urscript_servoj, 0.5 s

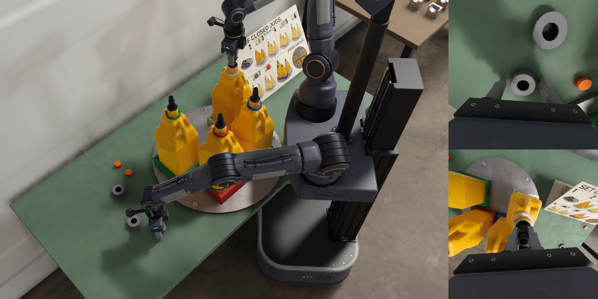R joints 26 9 39 108 -27 71 44, 384 -222 392, 0 0 -100, -36 -93 0, 20. L joints 12 84 -4 40 -20 52 7, 638 283 2, 0 0 -100, 14 -99 0, 69. Torso joints 573. Base. Camera 346 1067 1620, 3 -58 -81, -100 -5 0
servoj([0.4537, 0.1617, 0.6803, 1.8869, -0.4675, 1.2466, 0.7650]) # right
rq_move(209) # right
servoj([0.2167, 1.4721, -0.0623, 0.7063, -0.3531, 0.9135, 0.1289]) # left
rq_move(95) # left
set_torso([0.573])
set_base([0.000, 0.000, 0.0000])

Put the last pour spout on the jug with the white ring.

servoj([0.4533, 0.1645, 0.6795, 1.8866, -0.4691, 1.2458, 0.7661]) # right
rq_move(169) # right
servoj([0.2166, 1.4731, -0.0623, 0.7042, -0.3529, 0.9158, 0.1287]) # left
rq_move(188) # left
